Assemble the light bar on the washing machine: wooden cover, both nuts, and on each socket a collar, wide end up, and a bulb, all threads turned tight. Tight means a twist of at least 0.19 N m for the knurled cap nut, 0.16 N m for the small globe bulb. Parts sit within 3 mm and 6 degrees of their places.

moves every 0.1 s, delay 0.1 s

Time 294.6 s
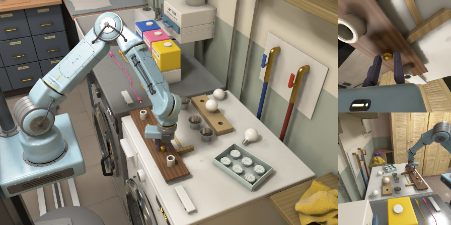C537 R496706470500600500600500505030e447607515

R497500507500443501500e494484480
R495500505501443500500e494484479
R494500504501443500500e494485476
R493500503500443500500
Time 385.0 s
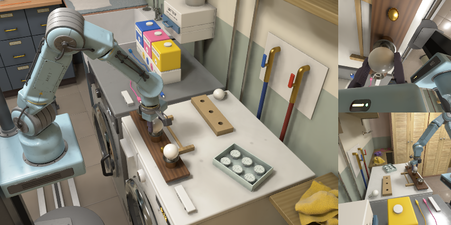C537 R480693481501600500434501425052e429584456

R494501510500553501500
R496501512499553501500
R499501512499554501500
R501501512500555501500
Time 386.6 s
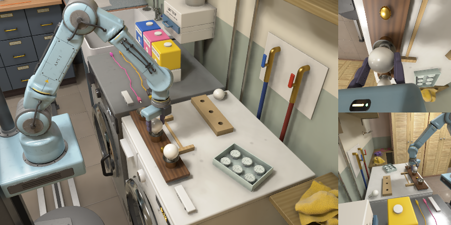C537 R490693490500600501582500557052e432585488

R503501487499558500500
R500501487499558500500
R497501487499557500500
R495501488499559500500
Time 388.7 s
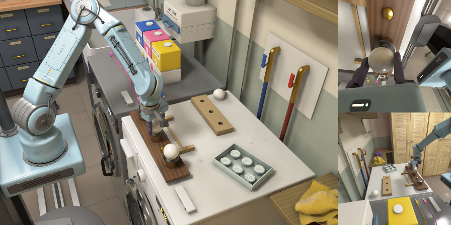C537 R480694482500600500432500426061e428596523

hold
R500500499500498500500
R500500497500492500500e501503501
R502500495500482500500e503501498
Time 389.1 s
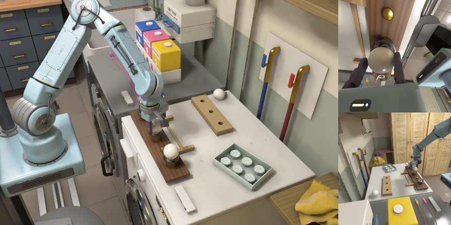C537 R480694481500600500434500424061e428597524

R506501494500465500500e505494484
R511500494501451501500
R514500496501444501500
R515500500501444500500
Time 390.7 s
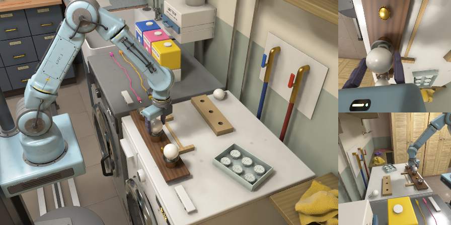C537 R490694492500600500565500576061e432586493

R486500506500443500500
R485500503500442500500
R486500499501443500500
R486500495501443500500
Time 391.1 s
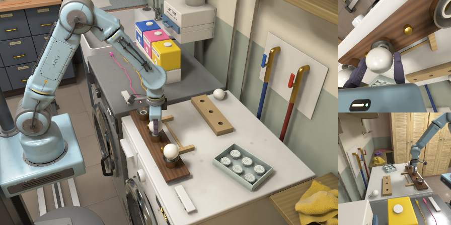C537 R484694494500600500486500599061e430584486

R487500493500443500500
R488500491500443500500
R491500489501444500500
R494500487501445500500
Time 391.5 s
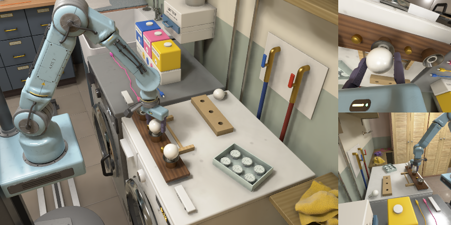C537 R479694490500600500416500554061e427582478

R496500487500446500500
R499500486500445500500
R502500486500445500500
R505500487501446500500
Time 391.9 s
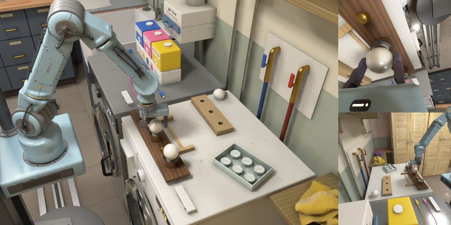C537 R478694484500600500403500476061e427581469

R507500488501446500500
R509500490500448500500
R509500493500458500500
R507500496500471500488e506506484
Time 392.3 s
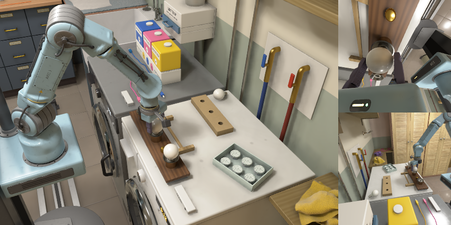C537 R481694480500600500448500415061e428583459

R504500500500486500500
R502500503
R501500503500500500494
hold
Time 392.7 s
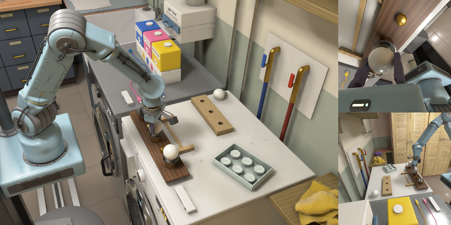C537 R482694479500600500465500406052e430585455

hold
hold
R499502502500508500500
R496503503500519500500
R493504505500535500500
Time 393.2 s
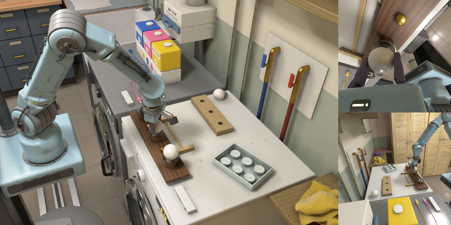C537 R482694480500600500461500408052e430585456

R492505508500549501500
R492505510500555501500
R494505512500556501500
R497505513499557501500
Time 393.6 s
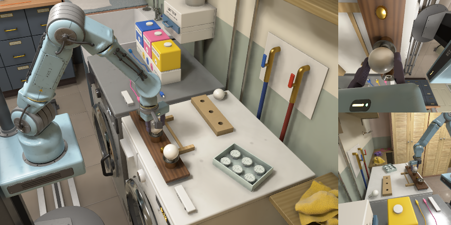C537 R479694482501600500414501449052e428582463

R499505513499557501500
R502505513500556501500
R504505513500558501500
R507505512500558501500
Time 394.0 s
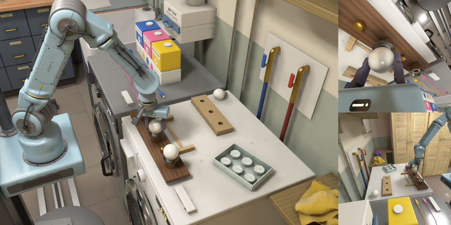C537 R478694488501600500404501528052e427581473

R509505510500557501500
R511505508500557500500
R512505505500556500500
R512505503500556500500
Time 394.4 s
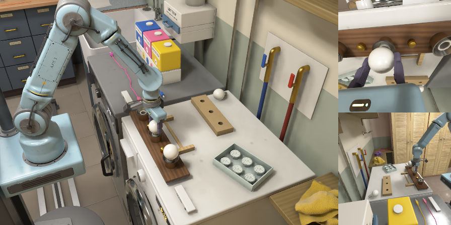C537 R482694492500600499457501590052e429582482

R513505500500557500500
R513505498500557500500
R512505495500558499500
R510505493500557499500
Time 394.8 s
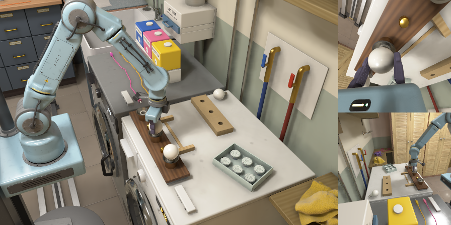C537 R487694492499600500538501593052e431585489

R508505491500557499500
R506505489500557499500
R504505488499557499500
R501504488499557499500
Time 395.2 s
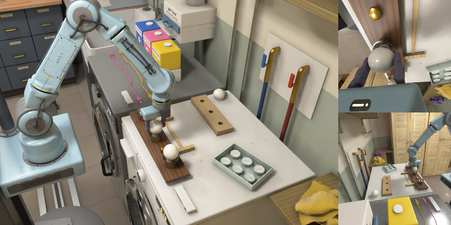C537 R491694488500600500594500534052e433587496

R498504488500557499500e502506513
R496504488500558499500e501506513
R494504489499557499500e500506517
R492504491498557499500e499507521
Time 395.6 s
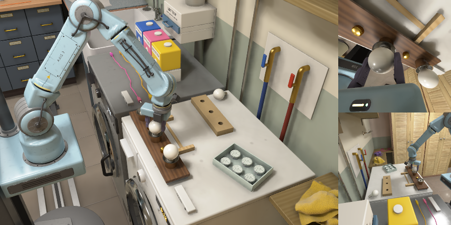C537 R490694483499600501589501454052e433589501

R490504493498557499500
R489504495498556499500
R488504497498555499500
R491504499498542499500
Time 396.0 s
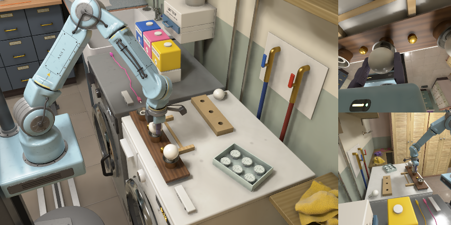C537 R486694480499600502526502403052e432592509

R494504500498527500500
R497504500498514500500
hold
hold
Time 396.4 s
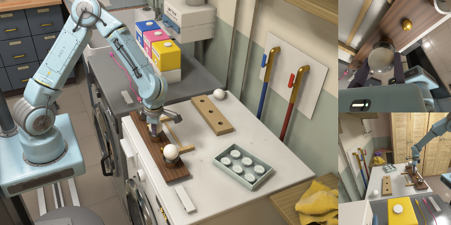C537 R484695480500600502484502401052e431594515

R499504500498505500500
R499504501498507500500
R499504501498506501500
R499504501499504501500
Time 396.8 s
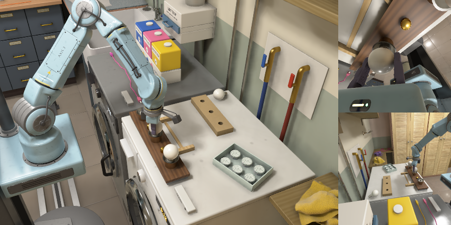C537 R484695480501600501480501402052e431594516

hold
hold
R500502500499502500510
R500501500499502500509
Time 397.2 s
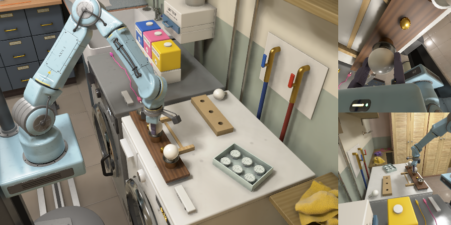C537 R483695480500600501478501402052e431595517

hold
R500500501
hold
hold
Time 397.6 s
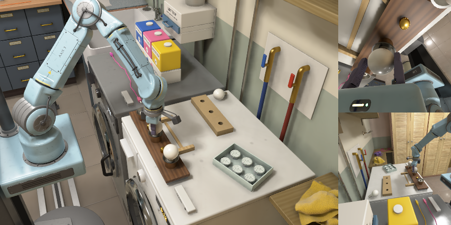C537 R483695480500600500477500403062e431595517

R499498499
R499497498
R499495498
R500491499
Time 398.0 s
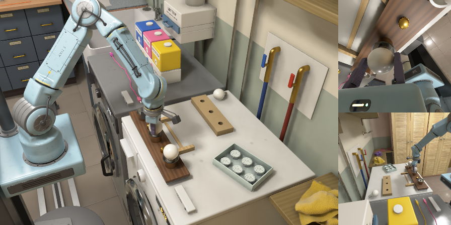C537 R483694479500600500477500403061e430595517

R500481500
R501472501500500500503
R506472506501498498500
R514478513503495497500
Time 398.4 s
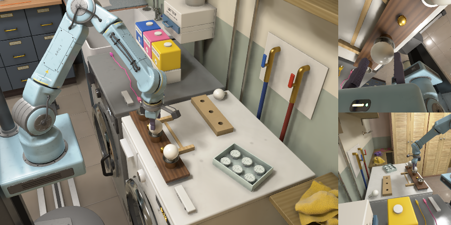C537 R483687479500600500477500403062e426591516

R526489525505491494500
R537498536507487491500
R542502543508484489500
R545502545508483487500
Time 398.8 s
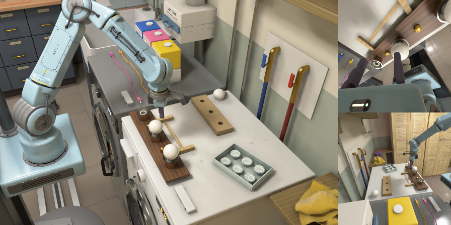C537 R493681490508599507490508401064e425590515

R546502546507483486500
R547502547506483485500
R547501547506483485500
R546500547505484484500
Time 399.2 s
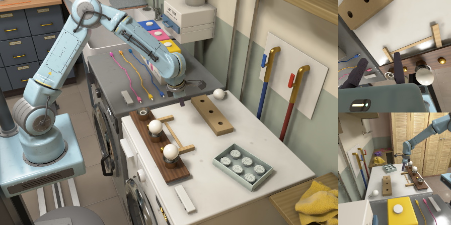C537 R513681510524595522517518403064e431594516

R546500548505484483500
R545500548504485483500
R546499547504485482500
R545499548503486482500
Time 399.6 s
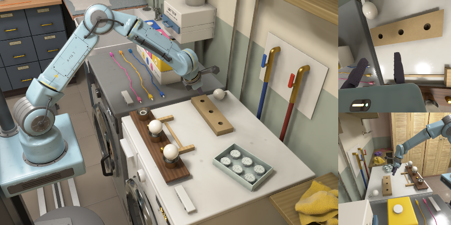C537 R532681530538585535543517411064e440602517

R544499547502487482500
R541501544501488482500
R532510534501491486500
R522521523501494490500
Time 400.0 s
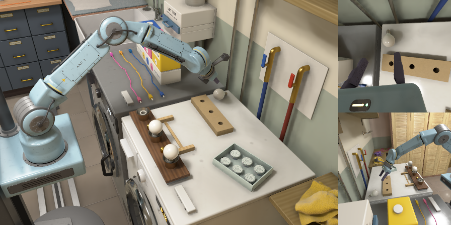C537 R550680551551573546563505422064e449613520

R512533511501497494500
R504541503
R501542499
R500537500
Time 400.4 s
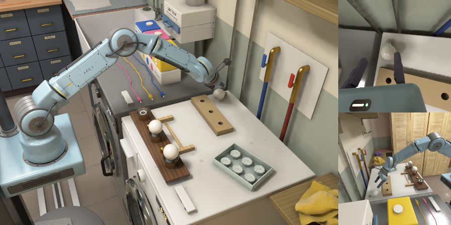C537 R556692557555567550567500426064e456623519

R500524499
R499513500500499500500
hold
hold
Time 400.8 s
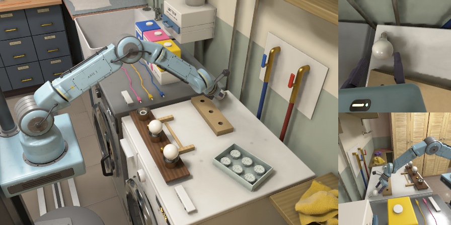C537 R556703557555567550568500426064e460628519

hold
R501502501
R503503503
R505508506
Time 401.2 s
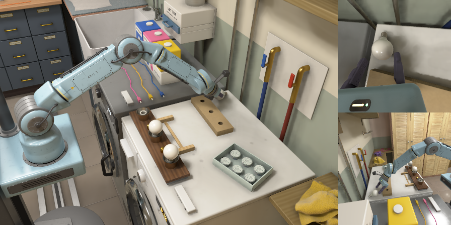C537 R557704557555567550568500426064e460629519

R508511509
R509513511
R509512511
R506508507
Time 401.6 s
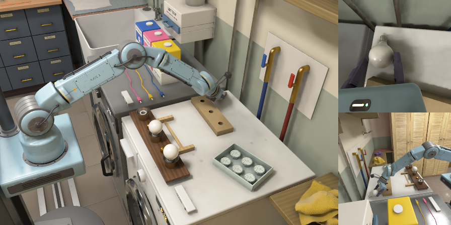C537 R560709561555567550568500427064e462635521

R503504504500500500485
R501501502
hold
hold
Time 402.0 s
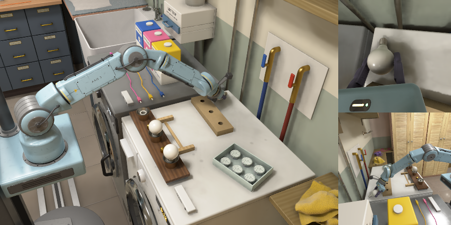C537 R561711563555567550568500426053e463639522

R500499500
R500496500500500500495
R500490500
R499482500
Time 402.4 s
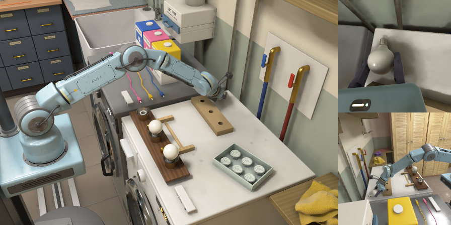C537 R561710563555567550568500426052e463639522

R497476498498498499500
R488476494491492495500
R478480489485485491500
R466482486478477488500
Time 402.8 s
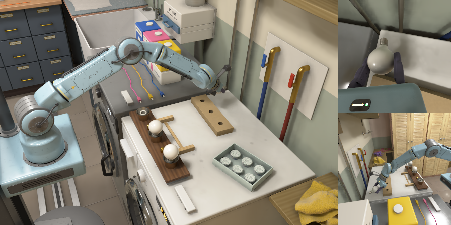C537 R558700561554568549573490433052e459632522

R459483482473472486500
R453483482471468485500
R449484482470465485500
R446485482470464485500
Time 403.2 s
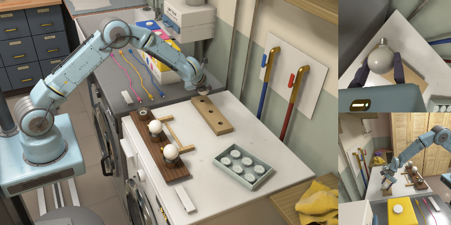C537 R540693554551575543586454479052e450612517

R443486482470462486500
R442487481470461487500
R441489481471461488500
R440491480472460489500
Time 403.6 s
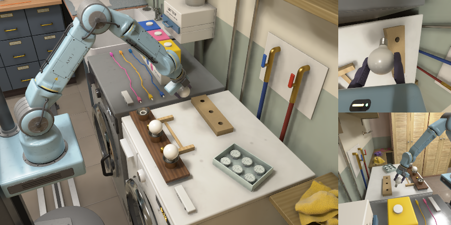C537 R515687545546581536566442548052e436594508

R439491479472459489500
R438492477473458490500
R437493475474458492500
R441494475476460493500
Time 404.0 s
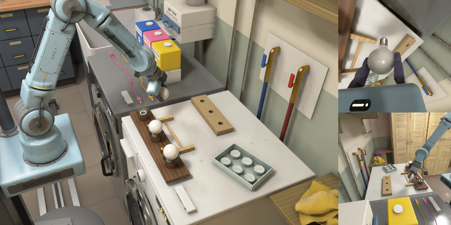C537 R489683536541587528512465593052e420581500

R447495477478463494500
R462497483485474496500
R478499489491485499500
R492500495496494500500
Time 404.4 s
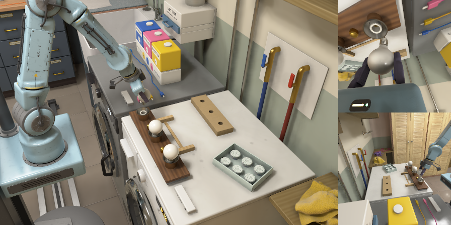C537 R470682527537590522467491594052e404574494

R498500499499498500500
hold
hold
hold
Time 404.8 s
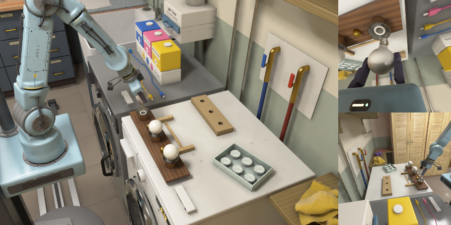C537 R469682526536591521464493593052e402574493

hold
R500503500497500499500
R500506499495500498500
R500511500492500496500
R501515498490500495500
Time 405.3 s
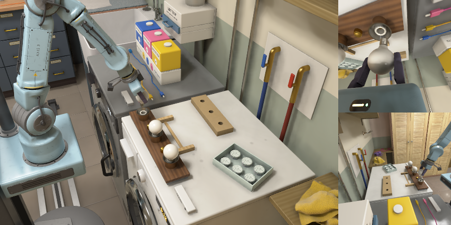C537 R469683526537591518464497593052e402574496

R500515500491500495500
R500513499494500497500
R500511499
R500511500
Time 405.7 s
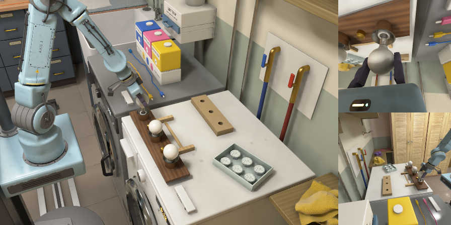C537 R469689526543590507464510593052e400578509

R500509500
R500506500
R500504500
hold
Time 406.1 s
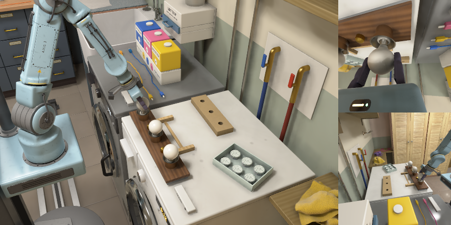C537 R469693526543590507464511593052e403579511

R500501500
hold
hold
R500501500500500500510
hold
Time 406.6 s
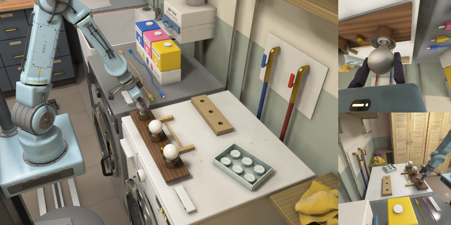C537 R469693526543590507464510593052e404579511

hold
hold
R499500501499498500500
R497499503497495501500
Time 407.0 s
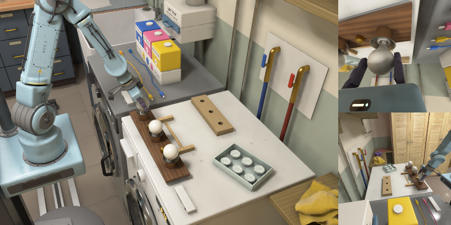C537 R469693526543590507464511593062e404579511

R494500502492484502500
R492502497486469503500
R491503492482458505500
R491502489481452506500
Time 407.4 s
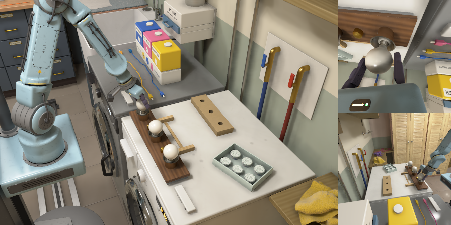C537 R466694525538592506435522573062e404579510

R493501488482452505500
R495500488485455505500
R497500489487457505500
R500499488489459505500
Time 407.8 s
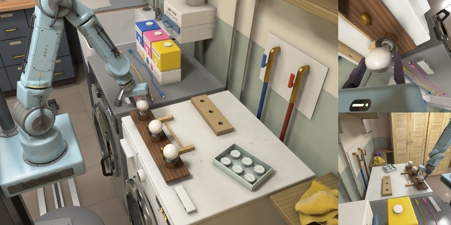C537 R463694520527596504404527507062e409577500

R501498489490460505500
R503498490490460505500
R505498490491459505500
R506498491493459506500
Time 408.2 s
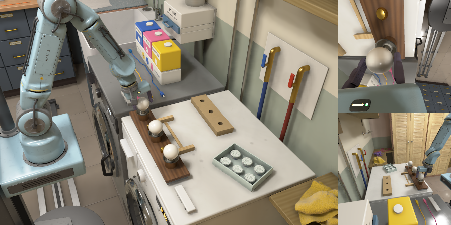C537 R464693516519598502417517447062e415577490

R507498492494459506500
R508498494495459506500
R509499495496459506500
R511499496497457506500
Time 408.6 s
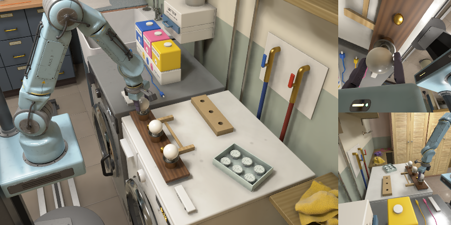C537 R467692513509600501462505407062e421579482

R511499498497457506500e517508488
R508499500498468504500
R504500502499480503487
R502501502500491502500
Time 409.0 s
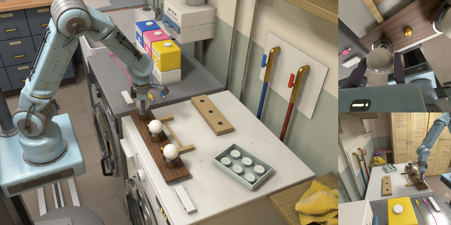C537 R471692512501600500515500401062e428582476

R500501503
R499500502
hold
R500500501500500500495
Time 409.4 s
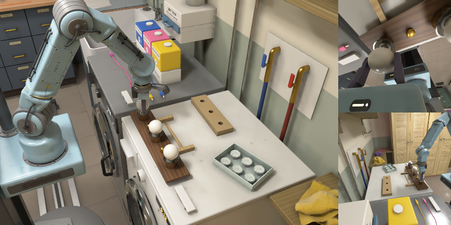C537 R471692513500600500520500402053e429583476

hold
R500500501500501500500
R498500501500509500500
R496500500500519499500
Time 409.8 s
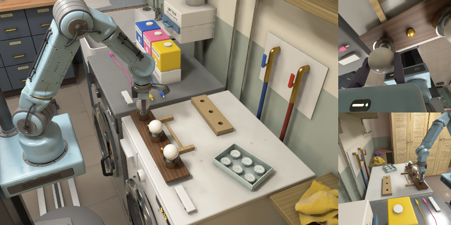C537 R471692513499600500518500402052e429583476

R492500501500534499500
R489500502499547500500
R489500504499553500500
R489501507499555500500
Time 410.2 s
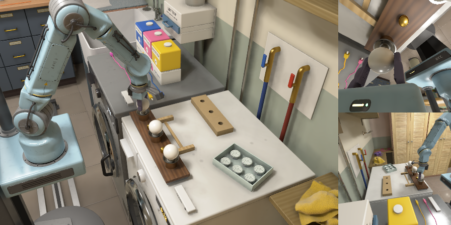C537 R468692513500600500463500407052e426581480

R490501509499555500500
R492500511499555501500
R495500511500554501500
R497501512500554501500
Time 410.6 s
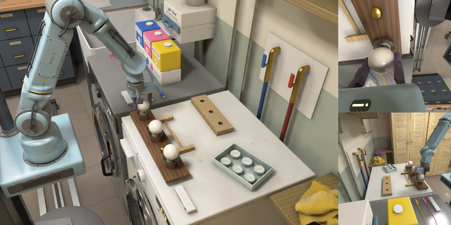C537 R464692517501600500407500463052e421579487

R499501513499555500500
R502501513499554500500
R504501512500555500500
R507501511500556500500
